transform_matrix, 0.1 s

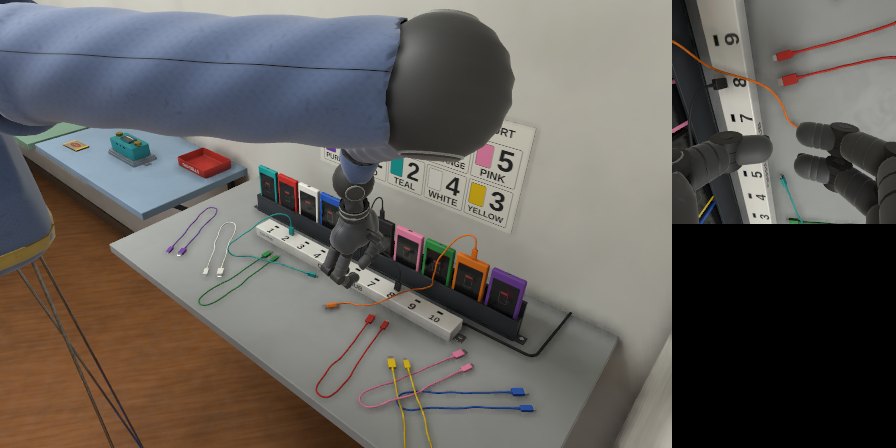R 661 -364 986, 20 12 -97, -98 5 -19, 18, tips 0 -21 159, 15 19 160, -15 20 160. Base. Camera 39 -950 1661, 58 61 -54, 73 -69 1
matrix: -0.022 -0.980 0.196 0.661 -0.991 0.046 0.122 -0.364 -0.129 -0.192 -0.973 0.986; gripper: 0.018; thumb: 0.000 -0.021 0.159; index: 0.015 0.019 0.160; middle: -0.015 0.020 0.160
base: 0.000 0.000 0.000

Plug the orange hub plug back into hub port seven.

matrix: 0.371 -0.925 0.084 0.653 -0.925 -0.361 0.117 -0.345 -0.078 -0.121 -0.990 0.974
